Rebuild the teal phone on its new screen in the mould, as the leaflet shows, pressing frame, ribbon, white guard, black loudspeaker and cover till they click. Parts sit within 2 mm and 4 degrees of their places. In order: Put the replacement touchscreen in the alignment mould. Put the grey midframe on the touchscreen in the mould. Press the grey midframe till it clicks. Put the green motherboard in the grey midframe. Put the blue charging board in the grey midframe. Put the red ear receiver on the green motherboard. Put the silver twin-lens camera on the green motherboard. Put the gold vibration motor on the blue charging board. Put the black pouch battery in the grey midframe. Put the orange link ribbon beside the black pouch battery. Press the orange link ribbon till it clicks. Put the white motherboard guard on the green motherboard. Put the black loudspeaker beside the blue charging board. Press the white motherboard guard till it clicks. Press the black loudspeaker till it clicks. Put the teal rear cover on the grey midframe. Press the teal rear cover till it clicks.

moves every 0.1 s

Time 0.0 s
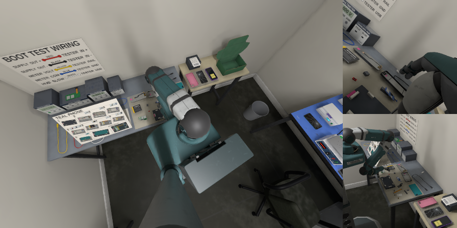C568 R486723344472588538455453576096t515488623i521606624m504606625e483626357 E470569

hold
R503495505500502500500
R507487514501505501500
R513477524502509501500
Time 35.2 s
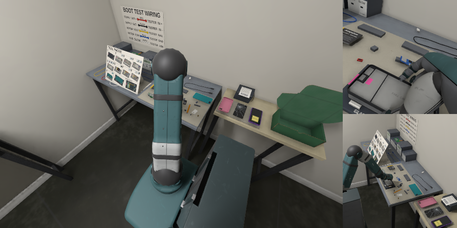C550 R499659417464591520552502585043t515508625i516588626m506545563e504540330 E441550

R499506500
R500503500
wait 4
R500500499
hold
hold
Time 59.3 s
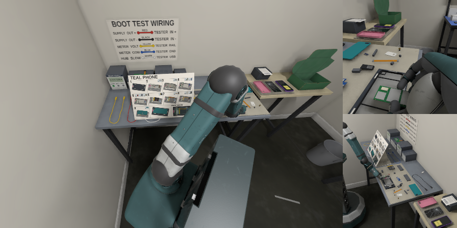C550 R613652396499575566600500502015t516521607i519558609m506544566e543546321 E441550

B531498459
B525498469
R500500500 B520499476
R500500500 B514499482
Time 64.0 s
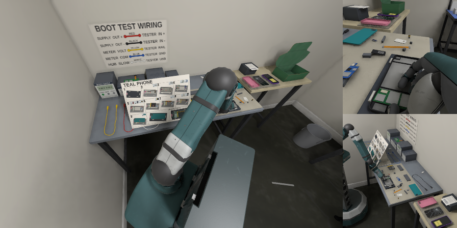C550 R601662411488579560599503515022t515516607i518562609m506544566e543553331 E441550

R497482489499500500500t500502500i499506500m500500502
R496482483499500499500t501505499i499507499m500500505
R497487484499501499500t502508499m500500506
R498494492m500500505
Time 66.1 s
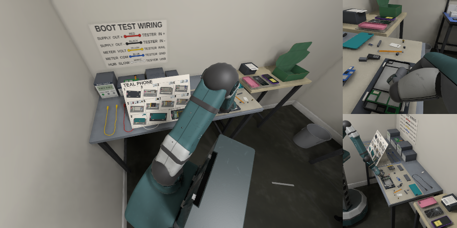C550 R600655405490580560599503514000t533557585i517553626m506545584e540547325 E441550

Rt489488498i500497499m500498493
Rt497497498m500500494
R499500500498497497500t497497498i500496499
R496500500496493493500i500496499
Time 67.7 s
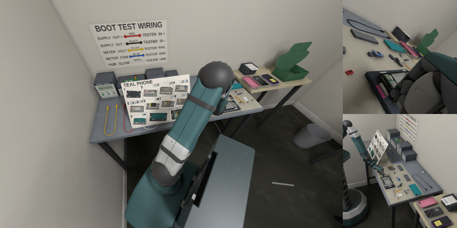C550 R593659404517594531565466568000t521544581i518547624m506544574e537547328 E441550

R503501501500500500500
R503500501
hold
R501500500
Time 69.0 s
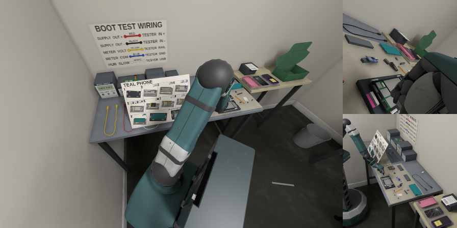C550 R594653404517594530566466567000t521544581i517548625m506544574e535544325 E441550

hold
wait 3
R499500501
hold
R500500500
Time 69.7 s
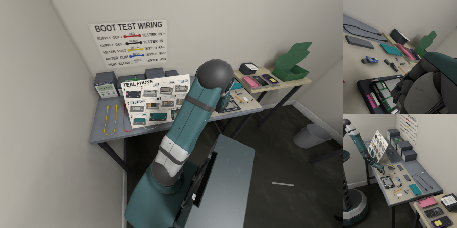C550 R594653405517594530565466568000t521544581i517548625m506544574e535544325 E441550

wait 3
Rt500500507i499508502
Rt498492529i497527504
Rt495468542i497544502
Rt495449534i499544498
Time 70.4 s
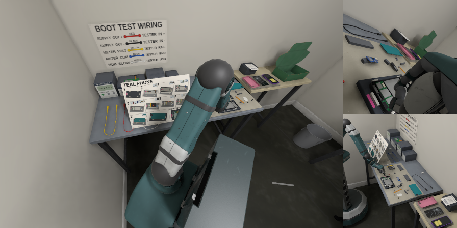C550 R594653405517594530566466568007t519536609i515573629m506544574e535544325 E441550

Rt496454515i500532495
Rt499471500i501516496
hold
Rt500495499
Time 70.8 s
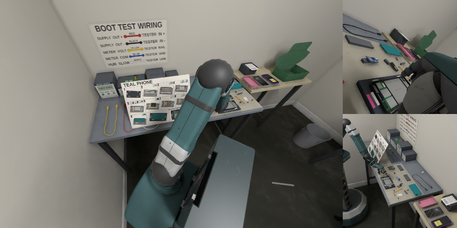C550 R594653405517594530565466568069t516490623i515604624m506544574e535544325 E441550

hold
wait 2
R508500506495496496500t500511501i500488501
R517500513489491492500
R527501521483487488500t500513500i500488499
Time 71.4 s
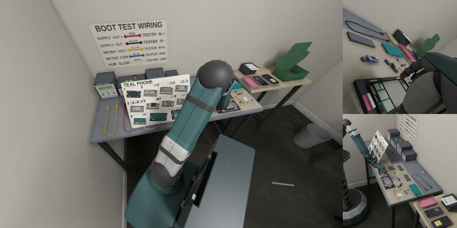C550 R598653407521595524559468574058t516496624i516595625m506544574e536546326 E441550

R535501525479483485500t500510496i500488489
R540500526476480484500t500512490i501486483
R541500526476479484500t500513484i500489485
R541501524477478485500t501510486i501491492
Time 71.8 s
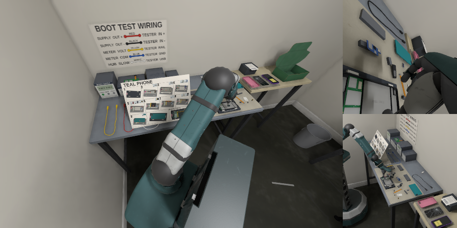C550 R614653417539592501529486595034t516512615i516578610m506544574e543555334 E441550

R539502522479479486500t501510491i500497498
R530501516484483489500t500503497i501496500
R520500511490488492500t500502499i500499500
R510499505495494496500t500503499i501496499m500500499
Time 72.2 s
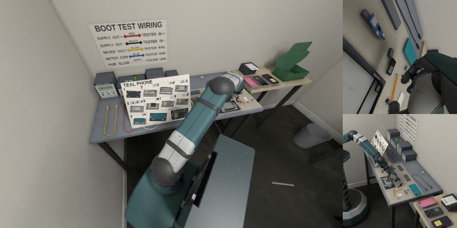C550 R628653424554583491504508600024t516519607i517573608m506544574e550567340 E441550

Rt500503500i500499500m500499500
R500500500t500503499i501495498m500500499
Rt500501500i499501500m500500501
B499500501
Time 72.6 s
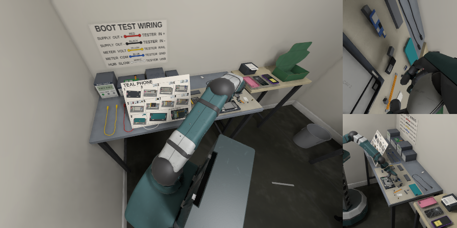C550 R629653425555583491502509600019t516523606i517569607m506544573e550568340 E441550

B493500508
Rt500499500 B482500521
R500500500 B469499532
B457499540
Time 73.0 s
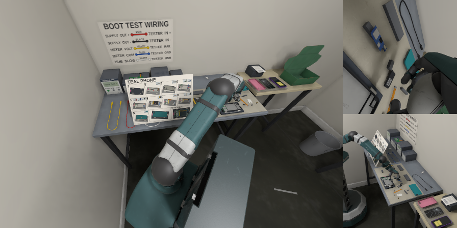C550 R629653425556583491502509600021t516522606i517572607m506544574e551568340 E441550

B447499549
R500500500 B442498557
B439498564
R499500501 B440498564
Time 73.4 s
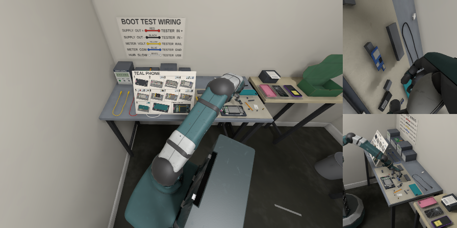C550 R629653425555583491502509600021t516522606i517572607m506544574e550568340 E441550

B445499560
B452499555
B461500545
B472501532
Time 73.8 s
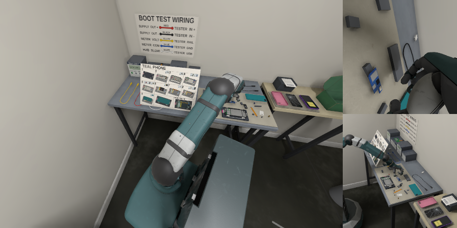C550 R628653425555583491502509600021t516522606i517572607m506544574e550568341 E441550

R500500500 B486501517
R500500500
hold
hold
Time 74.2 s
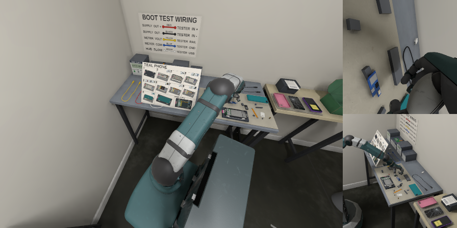C550 R629653425555583491502509600021t516522606i517572607m506544574e551568340 E441550

R501500499
hold
hold
hold
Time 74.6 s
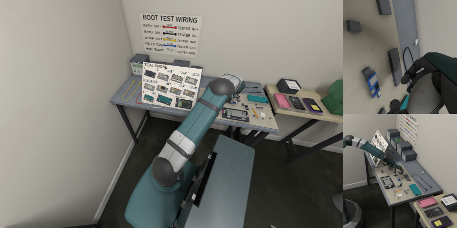C550 R629653425555583491502509600021t516522606i517572607m506544574e550568340 E441550

hold
B498500501
B489500509
B474499523
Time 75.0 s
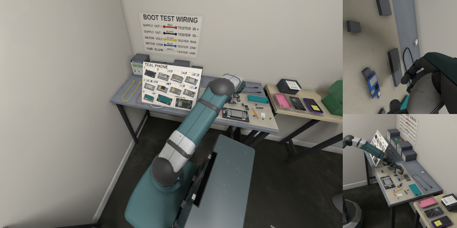C550 R629653425556583491502509600021t516522606i517572607m506544574e551568340 E441550

R501500499 B460499537
B453498544
R500500501 B454498542
B464499533
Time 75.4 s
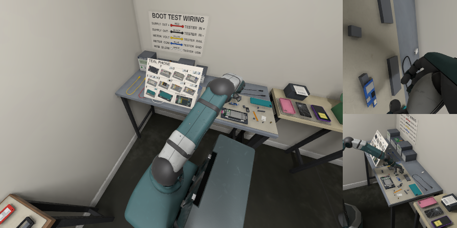C550 R629653425555583491502509600021t516522606i517572607m506544574e550568341 E441550

B480499518
R499500500
hold
hold
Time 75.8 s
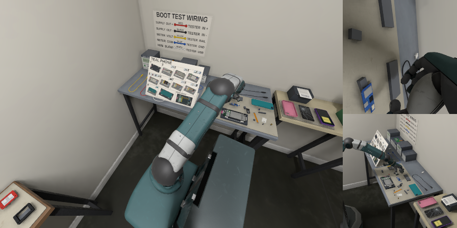C550 R629653425555583491502509600021t516522606i517572607m506544574e551568340 E441550

hold
hold
hold
R502505493504507504500 B500500500
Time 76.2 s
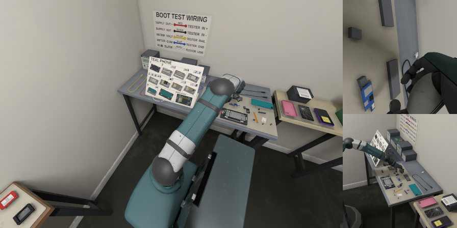C550 R629653425555583491502509600021t516522606i517572607m506544574e550568340 E441550

R504511486508514508500
R503514486507513508500
R502513490505509505500
R501508495503505503500
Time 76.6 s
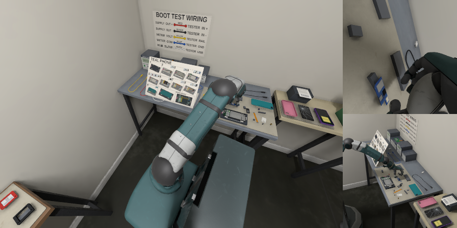C550 R630659420545589491519501598021t516522606i517572607m506544574e552568339 E441550

R501503498
hold
hold
R500507500
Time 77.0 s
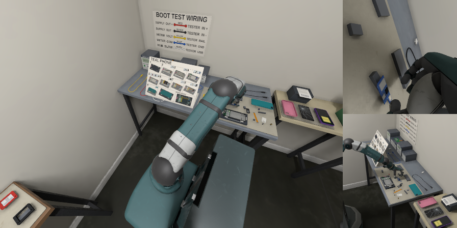C550 R630660420544589491520500598021t516522606i517572607m506544574e552568339 E441550

R500514500500500499500
R500515500
R500511500
R499506500500500500500
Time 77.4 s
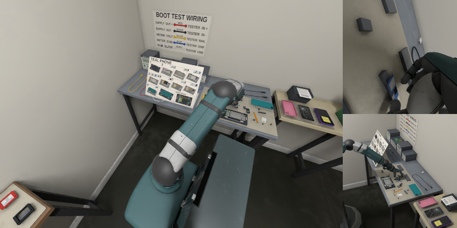C550 R630665420544589491520500598021t516522606i517572607m506544574e553571340 E441550

hold
R500500500
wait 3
Rt501504500i501495500
hold
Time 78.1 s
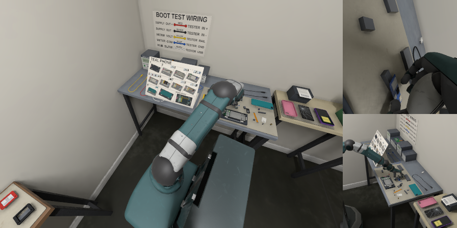C550 R630666420544589491520500598020t517522606i517571607m506544574e553571340 E441550

Rt501504500
Ri500495500
Rt500502500
Rt499497500i500495500
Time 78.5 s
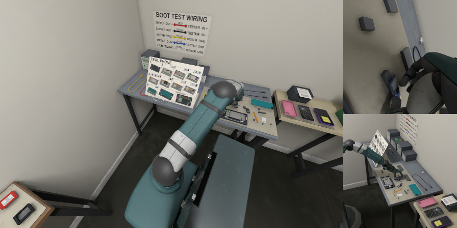C550 R630666420544589491520500598013t517527606i518565608m506544574e553571340 E441550

Ri500495500
Ri501495500
Ri501495500
Ri500495500
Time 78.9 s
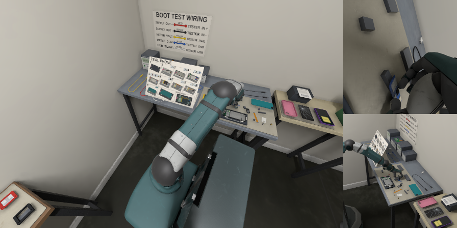C550 R630666420544589491520500598013t517523606i518560608m506544574e553571340 E441550

Ri500495500
Ri500495500
Ri500495500
Rt500502500i500498499m500500499
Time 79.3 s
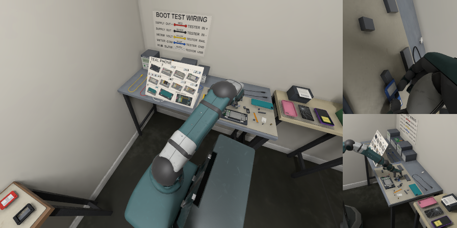C550 R630665420544589491520500598011t516523606i519554608m506544574e553571340 E441550

Rt501504499i501498498m500500497
Rt501504500i500498499m500500501
Rt501505500i500498500m500500501
Rt501504501
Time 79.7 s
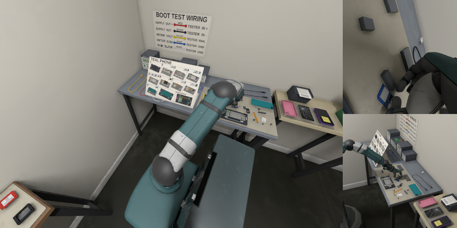C550 R630666420544589491520500598005t517527606i519552607m506543574e553571340 E441550

Rt500505500
Rt500505500
Rt500505500i500499500
Rt500505500
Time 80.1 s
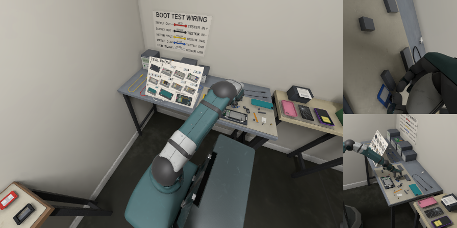C550 R630666420544589491520500598000t518533606i519552607m506543574e553571340 E441550

Rt500505500
Rt500505500
Rt500505500
Rt500505500
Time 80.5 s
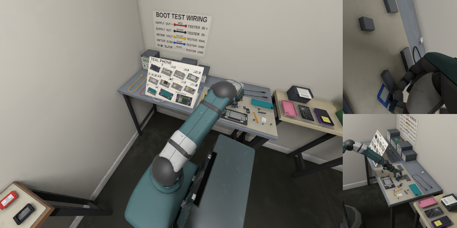C550 R630666420544589491520500598000t518539607i519551608m506543574e553571340 E441550

Rt500500499
Rt500502498i500497499m500500499
Rm500500497
R500497500m500500497
R500491500m500500497
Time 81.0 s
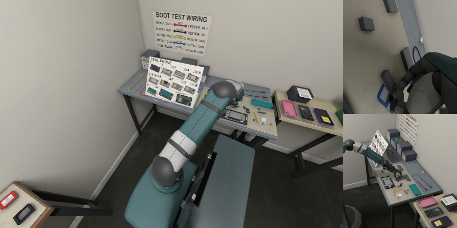C550 R630665420544589491520500598000t517539606i519551608m506544571e553571340 E441550

R496482501500499500500m500500497
R490473502500498499500
R476473506500495498500
R458484509500491496500
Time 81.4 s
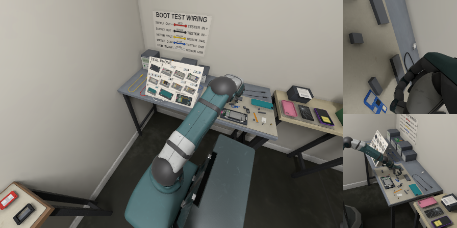C550 R625656421546588493517500599000t517539606i519551608m506544569e549564338 E441550

R446494511499488495500
R441497510499487494500t501502499
R440497508500487494500
R439496505500487495500t500501499
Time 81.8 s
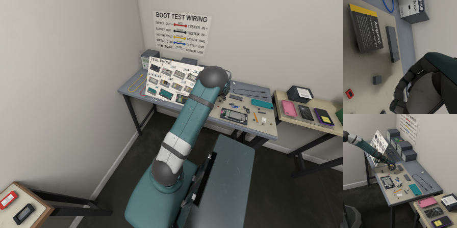C550 R601653425554584502498499600000t518539606i519551608m506544569e538554337 E441550

R440496503500487495500i500499499
R441497501500487494500
R449498500500488495500
R462498499500491497500
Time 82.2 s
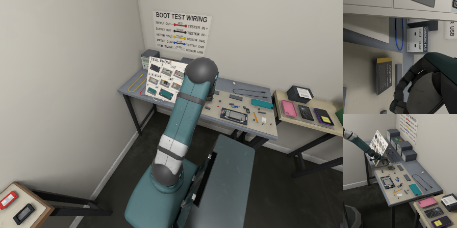C550 R578652425560579513479500598000t517539606i519551608m506544569e527547334 E441550

R477499499500495498500
R490500500
hold
hold
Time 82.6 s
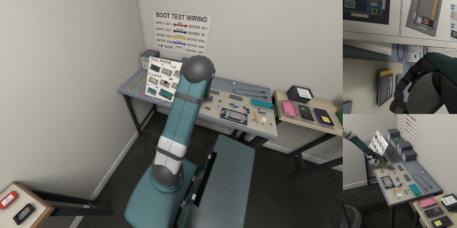C550 R572651425561578516474500597000t517539606i519551608m506544569e525545333 E441550

hold
R512500501499503502500t500500499i500501499
R526500501499507504500t500494500i499509500m500500502
R541501501500511506500t500487501i498517501m500499504
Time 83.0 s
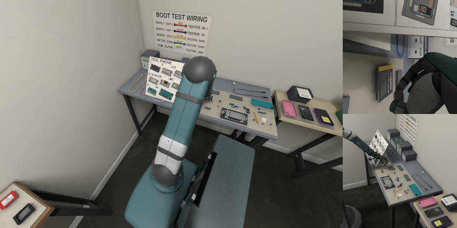C550 R577651425559580513479500598000t517538606i519553607m506544569e527547334 E441550

R551502499500513507500t500486502i498518501
R557502497499514507500t500490501m500500502
R559502494500515507500i499505500m500501502
R557501492500515507500t500498499
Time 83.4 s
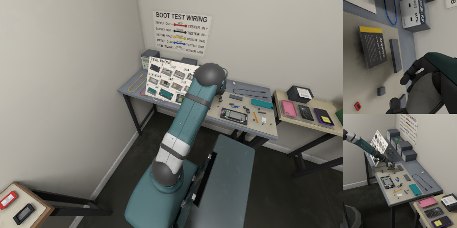C550 R599653424551586501500500600018t517524607i517571608m506543573e537553336 E441550

R553501491500513506500
R541501492500510504500
R528501493501507503500
R515500495501504501500
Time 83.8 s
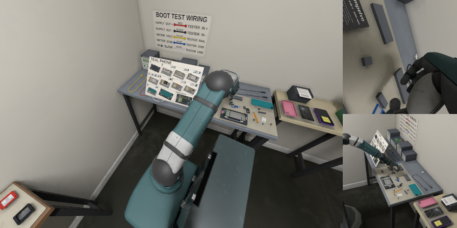C550 R617653421544590493515500599019t517524606i517571608m506544574e545560337 E441550

hold
hold
hold
hold
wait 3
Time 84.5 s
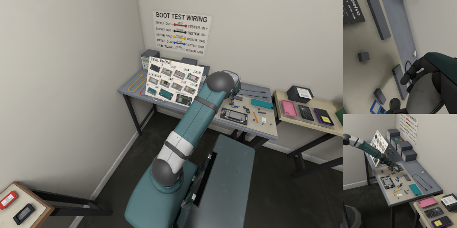C550 R618653421544590493516500599019t517524606i517571608m506544574e546560337 E441550

B496500502
B484500507
B468500514
R503500498 B455499520
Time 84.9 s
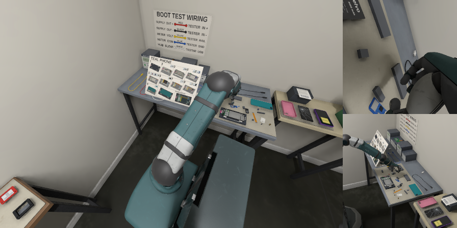C550 R619653420544590493516500599019t517524606i517571608m506544574e546560336 E441550

B449499524
R499500501 B448499523
B454499520
B466499516
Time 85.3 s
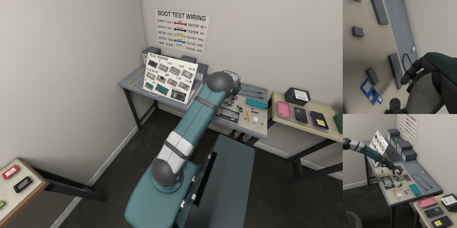C550 R618653421544590493516500599019t517524606i517571608m506544574e545560337 E441550

R499499500 B483500508
hold
hold
hold
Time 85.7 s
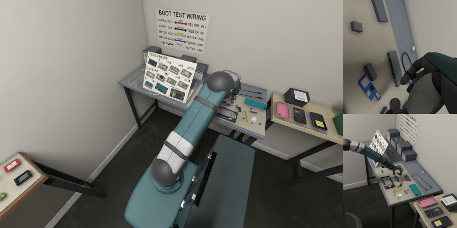C550 R618653420544590493516500599019t517524606i517571608m506544574e546560337 E441550

hold
hold
R500500500
hold
hold
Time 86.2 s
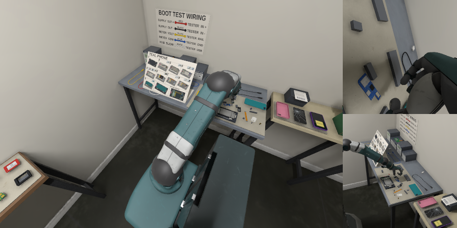C550 R618653420544590493516500599019t517524606i517571608m506544574e546560337 E441550

hold
R499511500
R499521501
R500522501
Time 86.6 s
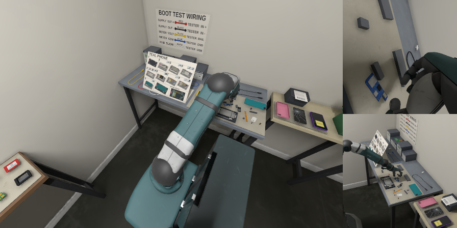C550 R618659421544590493516500599019t517524606i517571608m506544574e547562338 E441550

R500516501
R499508500500500500500
hold
hold
hold
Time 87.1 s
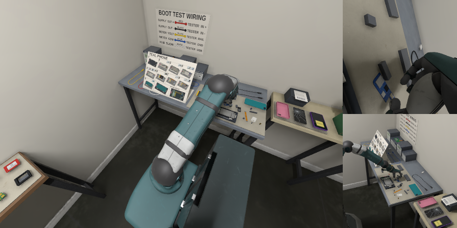C550 R618662421544590493516500599019t517524606i517571608m506544574e548564339 E441550

R500507500
R501514500
R501515501
R500510501
